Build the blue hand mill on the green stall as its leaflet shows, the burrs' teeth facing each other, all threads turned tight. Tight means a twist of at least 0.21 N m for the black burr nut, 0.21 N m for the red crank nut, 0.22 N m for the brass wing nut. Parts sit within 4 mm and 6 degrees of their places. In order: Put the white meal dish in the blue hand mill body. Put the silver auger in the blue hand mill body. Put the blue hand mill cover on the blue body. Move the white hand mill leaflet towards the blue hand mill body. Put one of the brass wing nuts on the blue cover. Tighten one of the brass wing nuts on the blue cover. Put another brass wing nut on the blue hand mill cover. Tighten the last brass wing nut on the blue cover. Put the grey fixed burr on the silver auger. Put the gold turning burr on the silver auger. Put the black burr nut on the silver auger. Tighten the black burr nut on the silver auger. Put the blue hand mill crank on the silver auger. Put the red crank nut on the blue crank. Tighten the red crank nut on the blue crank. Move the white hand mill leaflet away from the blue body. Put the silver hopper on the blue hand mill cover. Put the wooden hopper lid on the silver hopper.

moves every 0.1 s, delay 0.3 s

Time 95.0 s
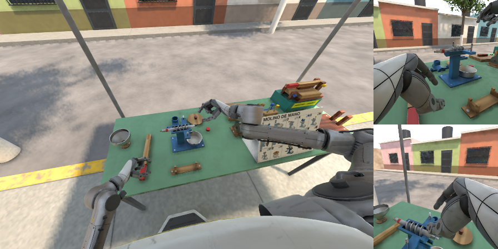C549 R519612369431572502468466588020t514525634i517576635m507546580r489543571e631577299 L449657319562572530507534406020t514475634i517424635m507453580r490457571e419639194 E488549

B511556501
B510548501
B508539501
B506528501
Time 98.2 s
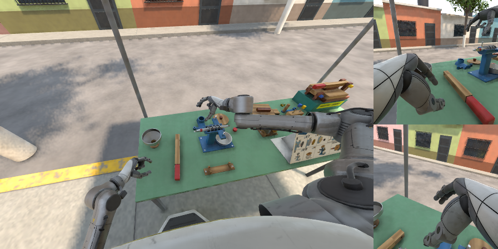C549 R522624392460591505470482593076t511505634i525597636m507597636r489543571e624565319 L450657319562573530507534406020t514475634i517424635m507453580r490457571e423639194 E488549

R502536535499506482500t500500499m500499500
R502542530499505485500t500501500
R501545526500505487500t500507500i500496500m500495499r500500499
R501546521500504489500t500500501i500498499m500500499r500500501
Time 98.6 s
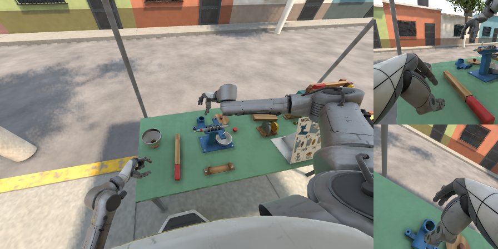C549 R525635408485599503474493596071t512508634i525596636m507595636r489543571e608564333 L450657319562573530507534406020t514475634i517424635m507453580r490457571e423639193 E488549

R500544517500503490500t500498500m500501500e464525510
R501536512500503493500r500500501e471519507
R500524508501502495500
R500512503
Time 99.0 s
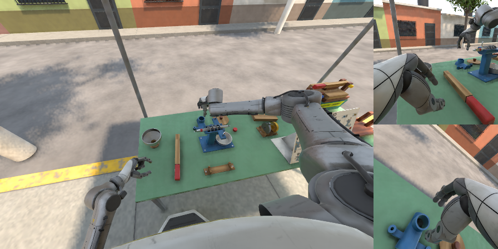C549 R527656420504600501479500598069t512509634i525594635m507594635r489543572e593574339 L450657319562573530507534406020t514475634i517424635m507453580r490457571e423639193 E488549

hold
hold
hold
hold
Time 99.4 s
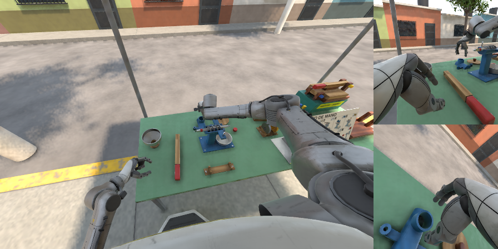C549 R527663422509600502481500598071t511507634i525595635m507595635r489543572e588577340 L450657319562572530507534406020t514475634i517424635m507453580r490457571e423639193 E488549

hold
R499500499
R499500500
hold
hold
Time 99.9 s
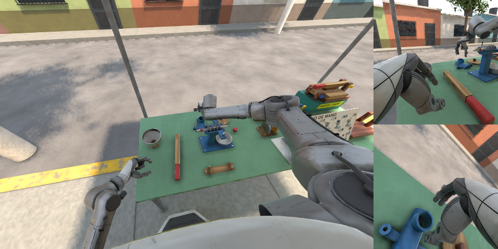C549 R527663422509600502481500598071t511507634i525595635m507595635r489543572e588578340 L450657319562572530507534406020t514475634i517424635m507453580r490457571e423639193 E488549

hold
Re499507498
Re500519493
Re499529488
Re497532486
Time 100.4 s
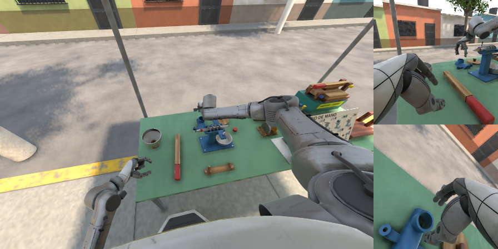C549 R527663423509600502481500598071t511507634i525595635m507595635r489543572e588579339 L450657319562572530507534406020t514475634i517424635m507453580r490457571e423639193 E488549

Re495532486
Re492532486
Re489531485
Re486530485
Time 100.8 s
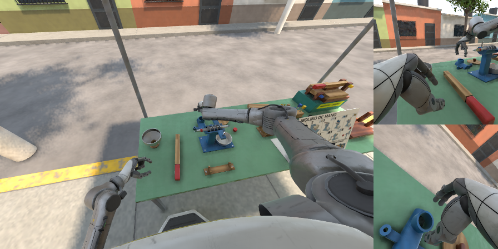C549 R527663423509600502481500598071t511507634i525595635m507595635r489543572e587591334 L450657319562572530507534406020t514475634i517424635m507453580r490457571e423639193 E488549

Re484530485
Re487521490
hold
R500499499
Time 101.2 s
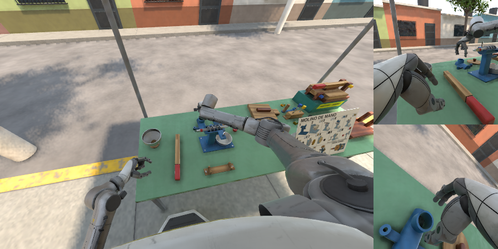C549 R527663423508600502481500598071t511507634i525595635m507595635r489543572e583604327 L450657319562572530507534406020t514475634i517424635m507453580r490457571e423639193 E488549

hold
hold
R502509498
R503519498501500500500
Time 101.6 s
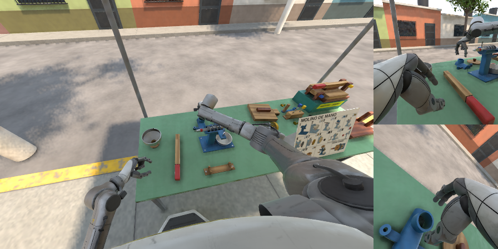C549 R527663422509600502481500598071t511507634i525595635m507595635r489543572e582606326 L450657319562572530507534406020t514475634i517424635m507453580r490457571e423639193 E488549

R502522498
R501519498
R500518498
R500515499
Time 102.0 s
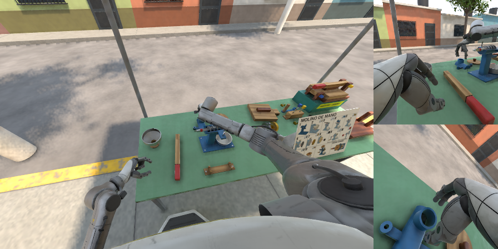C549 R528670422509600503481499598071t511507634i525595635m507595635r489543572e580608325 L450657319562572530507534406020t514475634i517424635m507453580r490457571e423639193 E488549

R500508499
R500502499
hold
hold
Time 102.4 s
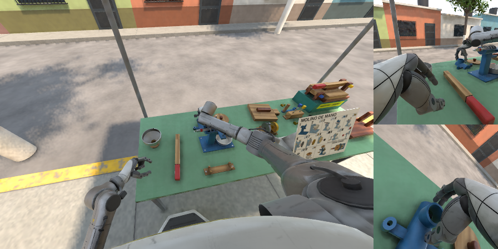C549 R528676422509600503481499598071t511507634i525595635m507595635r489543572e578610324 L450657319562572530507534406020t514475634i517424635m507453580r490457571e423639193 E488549

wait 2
Rt501504500i500495500m500496500
Rt501507500i500492500m500493500
Rt502510500i500489500m500490500
Rt502511500i500489500m500490500
Rt502510500i500489500m500489500
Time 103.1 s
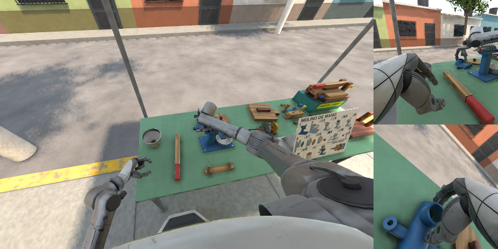C549 R528676422509600503481499598064t512510634i525590635m507591635r489543572e578610324 L450657319562572530507534406020t514475634i517424635m507453580r490457571e423639193 E488549

Rt502510501i500494501m500489500
Rt500499500i500499500m500499500
Rt501512498i499495499m500495498r500500498
R500500498t502525493i499488497m499489495r500500497
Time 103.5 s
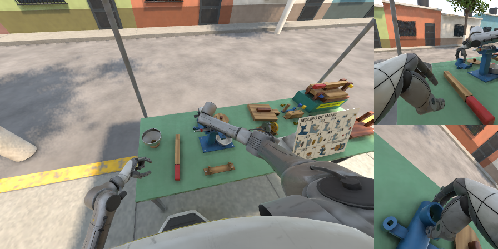C549 R528676422509600503481499598046t513519634i526582635m507582636r489543572e578610324 L450657319562572530507534406020t514475634i517424635m507453580r490457571e423639193 E488549

Rt503533490i498483496m499484494r500500497
Rt503532491r500500497
Rt503533490i498480496m500482494r500500497
R500493499500501500500t503533490r500500497
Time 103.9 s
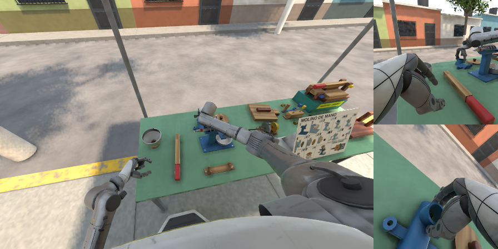C549 R528676422509600503481499598044t514521634i526581635m507581635r489543569e578610324 L450657319562572530507534406020t514475634i517424635m507453580r490457571e423639193 E488549

R500483499t503533490r500500497
R498470499501498500500t503534490i498481496m499482495r500501497
R496459498500495500500t503535490m499483495r500501497
R492450496500489500500t503535489m499484495r500501497
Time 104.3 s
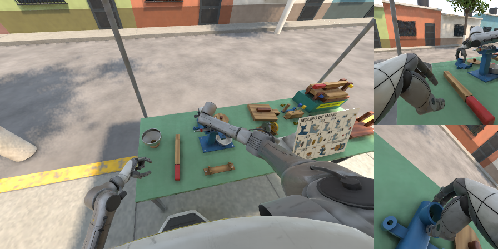C549 R528675422509600503482499598043t514521634i526580635m507580635r489543566e579610323 L450657319562572530507534406020t514475634i517424635m507453580r490457571e423639193 E488549

R487445495499483500500t503534490i498482496
R486444493499479500500t503533490r500501498e519468515
R487443489499476500500t503533490i498483496m500485495e521464515
R491444484499475499500t503533491r500502499e523464512
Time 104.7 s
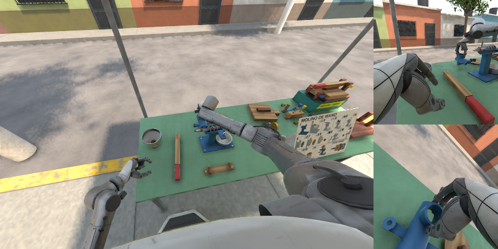C549 R525659421508600505471498596043t514520634i526580636m507579635r489545562e586603326 L450657319562572530507534406020t514475634i517424635m507453580r490457571e423639193 E488549

R494445479499474499500t503533491e524463510
R496448474498472500500t503533491m499485496e525463506
R499451470498470500500t503532491e525463503
R503457465498470500500t503533491m499486496e526465499
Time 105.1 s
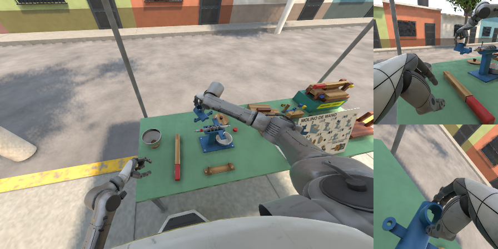C549 R521637416507599508440498580043t514520634i526580636m507579635r489546560e597590330 L450657319562572530507534406020t514475634i517424635m507453580r490457571e423639193 E488549

R506463460498470500500t503533490
R511472456498469500500t503532491
R515480453498469500500t503532491
R520488452498469499500t503532491
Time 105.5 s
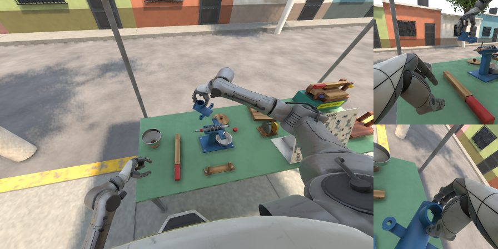C549 R521618401504599509410499543044t514520634i526580636m507579635r489547560e608576329 L450657319562572530507534406020t514475634i517424635m507453580r490457571e423639193 E488549

R525494453498469499500t503533491
R525500460498474499500t503532491
R520508470498481499500t503532491
R512513481499488499500t503532491
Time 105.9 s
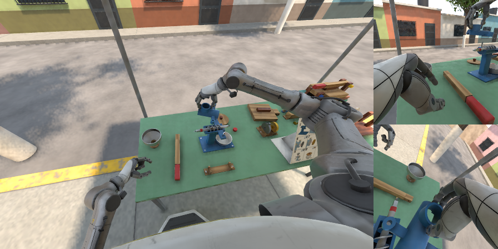C549 R528614384500599510400500505043t514520634i526580636m507579635r489547560e620569322 L450657319562572530507534406020t514475634i517424635m507453580r490457571e423639193 E488549

R504516491t503532491
R500513497t503532491
Rt503532491
Rt503532491
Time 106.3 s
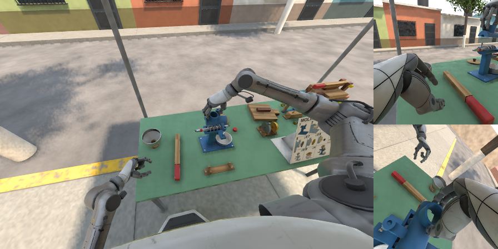C549 R535619373498600509402500481043t514520634i526580636m507579635r489547560e624570317 L450657319562572530507534406020t514475634i517424635m507453580r490457571e422639193 E488549

Rt503532491
Rt503532491
Rt503532491
Rt503532491
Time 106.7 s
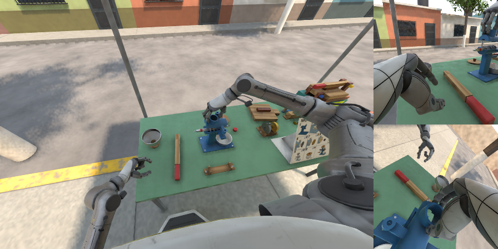C549 R535622373498600508402500481043t514520634i526580636m507579635r489547560e624571317 L450657319562572530507534406020t514475634i517424635m507453580r490457571e423639193 E488549

Rt503532491
R499496498500500499500t503532491
Rt503533491
Rt503533491i497483496
Rt503532491
R498497499500500499500t503532491
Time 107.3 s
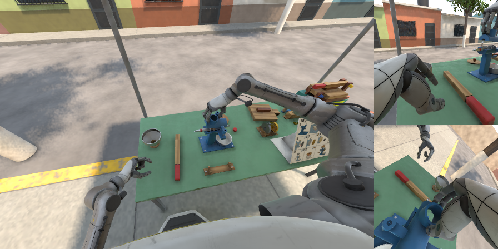C549 R535622373498600508402500481043t514520634i526580636m507579635r489547560e623571317 L450657319562572530507534406020t514475634i517424635m507453580r490457571e423639193 E488549

R497501500497498495500t503533490
R496505502494497492500t503533490
R496506502496498493500t503534490
R497505500t503534490
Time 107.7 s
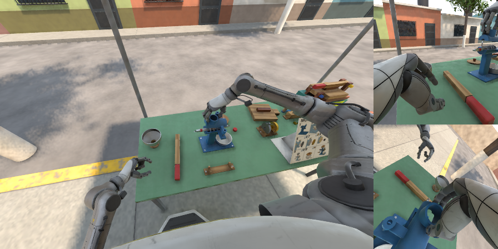C549 R535623373502600505402503479044t514520634i525580635m506579635r489547560e622571319 L450657319562573530507534406020t514475634i517424635m507453580r490457571e422639193 E488549

Rt503534490
R500498497t503533490
Rt503533490
Rt503533490
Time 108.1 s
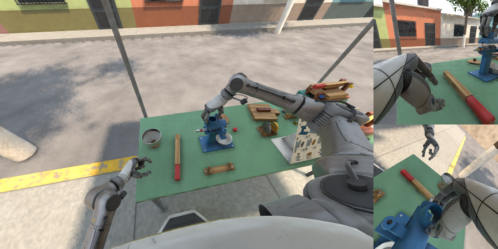C549 R535626374506600502403507478044t514520634i525580635m506579635r489547560e619572322 L450657319562572530507534406020t514475634i517424635m507453580r490457571e423639193 E488549

R499497499t503533490
R499501499t503533490
R499506498t503533490
R499508498t502533490
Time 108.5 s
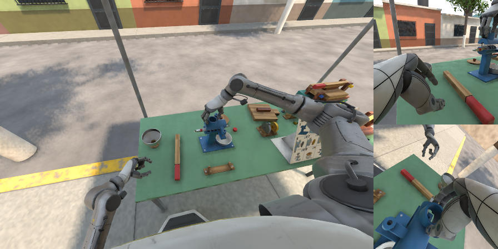C549 R535626374506600503403506478044t514520634i525580636m506579635r489547560e619573322 L450657319562572530507534406020t514475634i517424635m507453580r490457571e423639193 E488549

R499508498t502533490
R499508499t502533490
R499507499t502533490
R499503498t502533490
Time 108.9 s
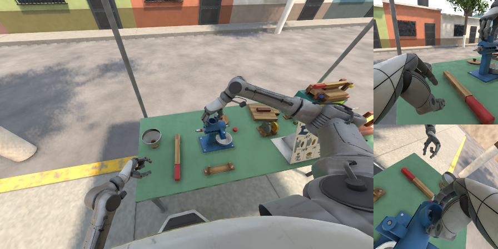C549 R534630374506600503403506478044t514520634i525580636m506579635r489547560e618575321 L450657319562573530507534406020t514475634i517424635m507453580r490457571e423639193 E488549

R499499498t502533490m500486496
Rt502534490
Rt502534490i499482496
R499500499500500500500t501526493i499487497m500489497
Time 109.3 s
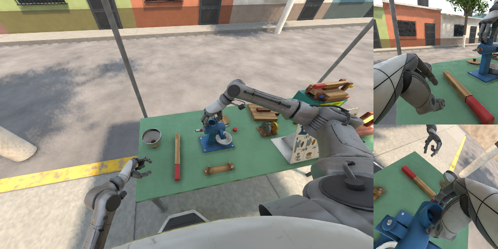C549 R534633374506600503403506478044t514520634i525580635m507579635r489547560e618576321 L450657319562572530507534406020t514475634i517424635m507453580r490457571e423639193 E488549

Rt500509498i499495499m500496499
Rt500499500i499500500m499500500
Ri500501500m500501500
R500500499i500501500m500501500
Rt500501500i500502500m500501500
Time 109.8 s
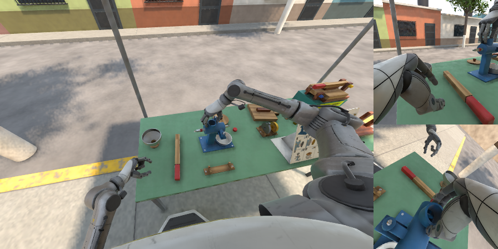C549 R534633374505600503403506478046t513518634i525581635m507580635r489547560e618576321 L450657319562572530507534406020t514475634i517424635m507453580r490457571e423639194 E488549

Rt500498500i500503500m500503500
Rt499494500i500507500m500507500r500499503
Rt499492499i500509500m500510500r500497506
Rt499494500m500507500r500497507
Rt500498500i500502500r500498507
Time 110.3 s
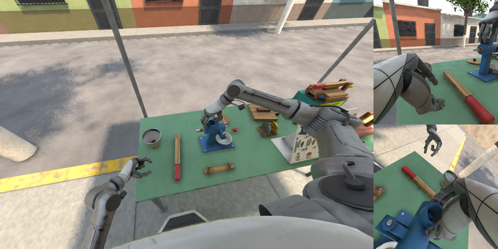C549 R535633374506600503403506478053t513515634i525585635m507584635r489547561e618576321 L450657319562572530507534406020t514475634i517424635m507453580r490457571e423639193 E488549

hold
R499497499t500501500r500500503
R500487499t500501500
R503477497r500500501
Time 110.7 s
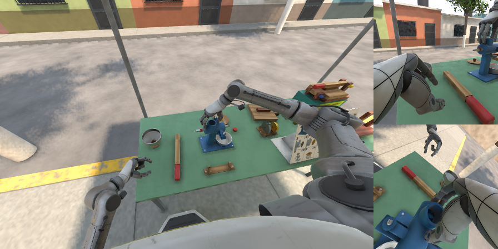C549 R535633374506600503403506478065t512510634i525591636m507591635r489543569e618576321 L450657319562572530507534406020t514475634i517424635m507453580r490457571e423639193 E488549

R515473490500502501500
R528475484499506503500e528477479
R535482490497515507500
R534490499496523511500
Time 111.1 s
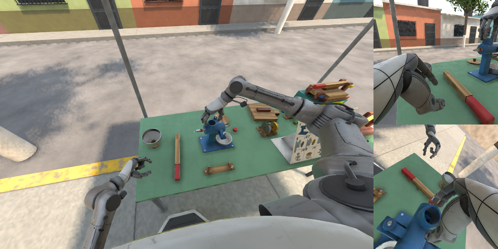C549 R537626372505600503402506479064t512511634i525591636m507591635r489543571e622572319 L450657319562572530507534406020t514475634i517424635m507453580r490457571e423639193 E488549

R533495505495528513500
R533496507495529513500
R533495507496529513500
R534495506496528513500
